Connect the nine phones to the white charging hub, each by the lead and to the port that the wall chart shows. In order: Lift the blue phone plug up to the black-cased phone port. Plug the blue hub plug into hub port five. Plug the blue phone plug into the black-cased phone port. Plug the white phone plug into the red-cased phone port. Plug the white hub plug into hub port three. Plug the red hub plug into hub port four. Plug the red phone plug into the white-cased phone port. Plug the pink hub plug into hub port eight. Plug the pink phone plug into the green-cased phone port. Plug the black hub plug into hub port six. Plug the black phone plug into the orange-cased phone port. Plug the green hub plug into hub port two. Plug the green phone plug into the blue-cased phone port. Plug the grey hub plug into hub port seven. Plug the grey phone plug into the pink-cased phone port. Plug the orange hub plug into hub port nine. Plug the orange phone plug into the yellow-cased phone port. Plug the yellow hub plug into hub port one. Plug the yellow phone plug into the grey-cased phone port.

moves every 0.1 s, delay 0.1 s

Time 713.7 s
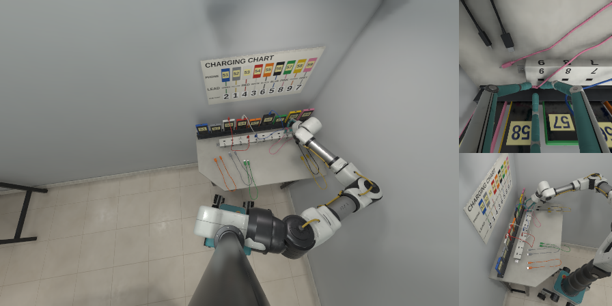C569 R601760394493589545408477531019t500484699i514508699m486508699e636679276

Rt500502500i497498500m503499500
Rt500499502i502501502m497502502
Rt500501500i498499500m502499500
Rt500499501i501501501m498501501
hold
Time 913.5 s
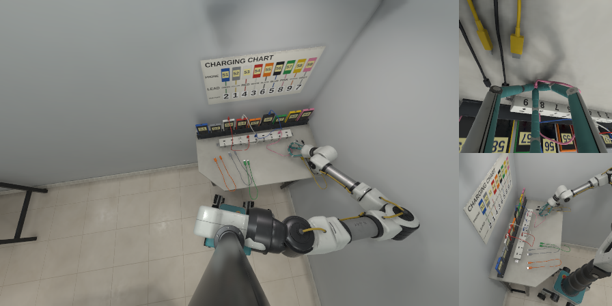C569 R603768363469582548405471488002t500490699i507507699m497502696e646666249

Rt500498500i502499500m494504502
Rt500494501i506501501m490506503
Rt500494500i507501500m491505502
Rt500495500i505502500
R498499499i502501500
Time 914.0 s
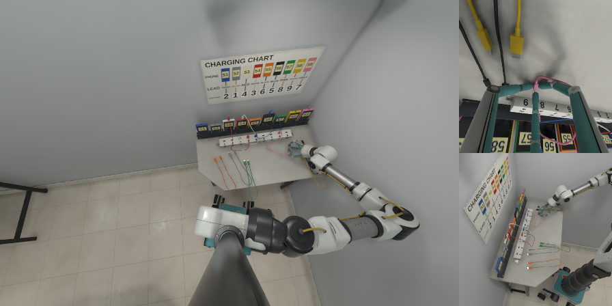C569 R603768363469582548405471488017t500485699i513507699m487507699e646666249

Rt500497501
Rt500498501i499500500m501499500
R498499500496500497500t500504499i494496498m507496498
R497498501492500495500t500500501i500500501m500501500
R496497503489500493500t500499501i502501501m498502501
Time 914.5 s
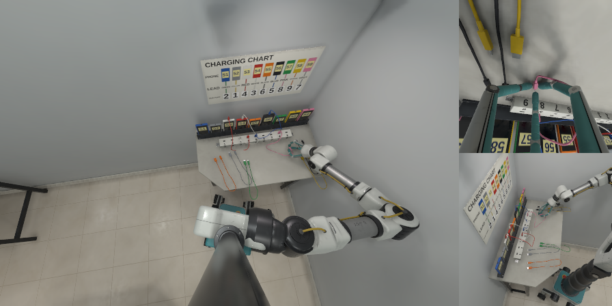C569 R603768363471584545404473489012t500486699i511506699m490506698e645666251

R496496503487500492500m496502501
R496496503487500491500
R497497502488500492500
R497497501
R498498500496500497500
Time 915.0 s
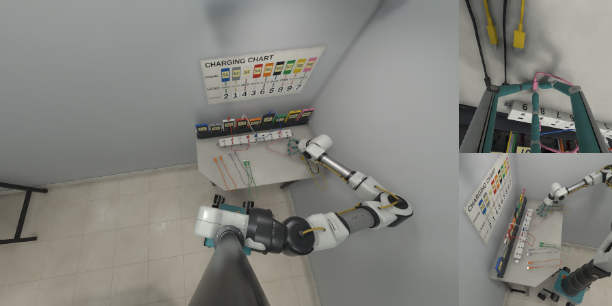C569 R603768363480593531402482493019t500484700i514508700m486508699e644665259

hold
hold
hold
R500499498500503500500
R501500496500506500500t500501500i499499500
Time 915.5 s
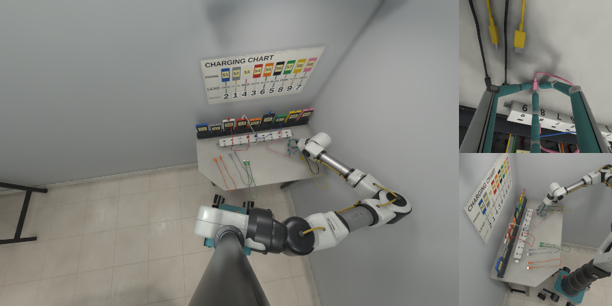C569 R603767363482594529402483493019t500484700i514508700m486508699e644665261

R502501495500506500500t500506498i494496498m506497498
R501502496t500501500i499499500m501499500
hold
R499501499500501500500
hold
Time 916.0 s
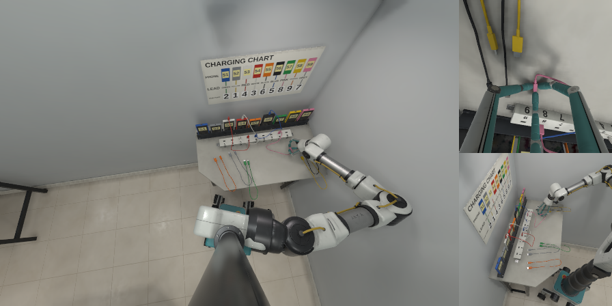C569 R604768363484594530401483499014t500487699i511506699m488507699e644665260

Rt500504500i496498500m504498500
hold
Rt500504500m501500500
Rt500502499i497497498m505498498
Rt500506497i492494496m510494496
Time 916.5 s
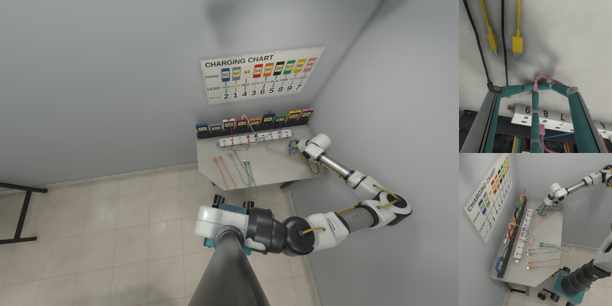C569 R604768363484594530401483500010t500489700i509506700m489507700e644665260

Rt500507497i490493496m511493496
R498500498
Rm508496497
R498499498
R498495498
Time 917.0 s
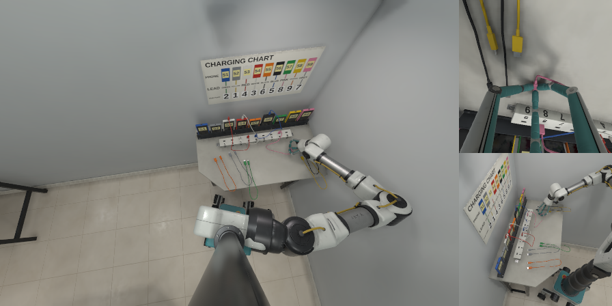C569 R604768363484594530401483500006t500490699i508505699m492504698e644665260

R498487498
R498477499
R499476499
R499483499
hold
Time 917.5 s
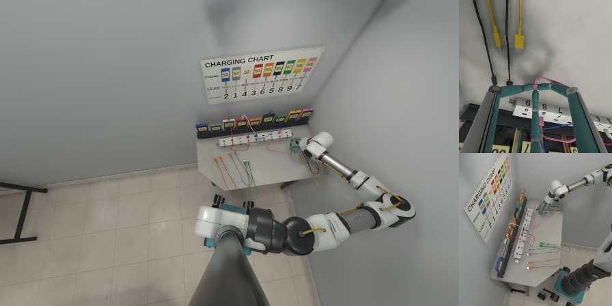C569 R604762362484594530401483500006t500490699i508505699m492504698e644664259

hold
hold
R500494505501497501500
R502490512502495501500
R504487521503493502500i492495497m507496498
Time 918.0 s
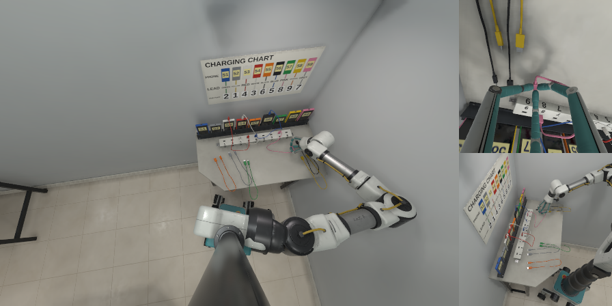C569 R604760363483594530402483498006t500490699i508505699m492504698e645663259

R505488527504493502500
R507492533504493502500m506496498e494498522
R507497536504494502500e493498524
R506501533504495502500e492502525
R504504525503496502500
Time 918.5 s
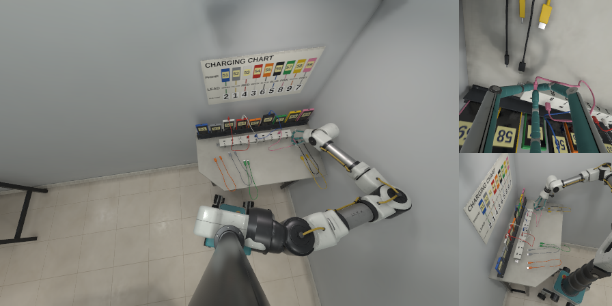C569 R606757377476591533403480487006t500490699i508506699m493504699e643662266

R503505515503498501500
R501505507
R499503502502500500500
hold
hold
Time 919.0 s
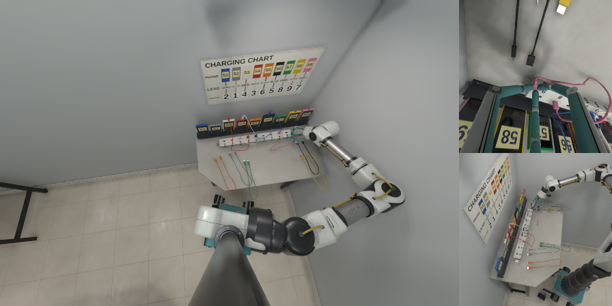C569 R607760382474590535404479484006t500490699i508506699m493504699e641664270

hold
hold
R499500499500500501500t500506499i494495498m505497498
R499502499501500501500t500505499i495496498m504498498
R500503499503500503500t500504499
R500503498505500504500i496496498m503498499
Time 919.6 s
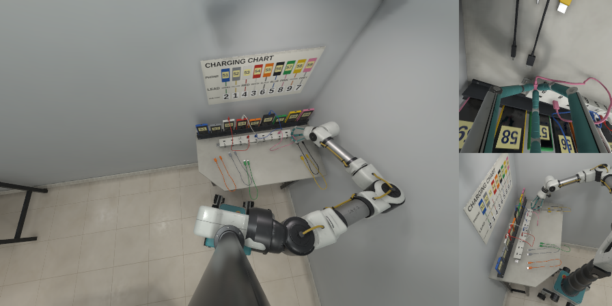C569 R607760382473589536404478484006t500490699i508506699m493505699e641665270

R500503497507500505500m502498499
R500503496508500506500t500503499i496497498
R500504496509500506500
R500504496509500506500i497496499
R500504497508500506500
